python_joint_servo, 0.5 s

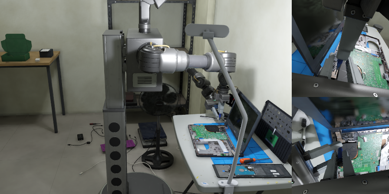R joints 86 -9 -107 70 -74 2 165, 510 42 124, -1 0 -100, 8 -100 0, 11. L joints 58 36 -100 89 -5 18 52, 509 47 93, 13 -92 -38, -99 -14 0, 27. Torso joints 726. Base. Camera 0 -1473 803, 4 93 -36, 100 -4 1
right.servo_j([1.497, -0.161, -1.863, 1.213, -1.284, 0.038, 2.876])
right.gripper.move(0.011)
left.servo_j([1.011, 0.637, -1.751, 1.562, -0.087, 0.311, 0.909])
left.gripper.move(0.027)
torso.move(0.726)
base.move(0.000, 0.000, 0.000)

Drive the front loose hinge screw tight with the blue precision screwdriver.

right.servo_j([1.496, -0.160, -1.864, 1.211, -1.283, 0.039, 2.875])
right.gripper.move(0.000)
left.servo_j([1.037, 0.720, -1.759, 1.616, -0.095, 0.343, 0.911])
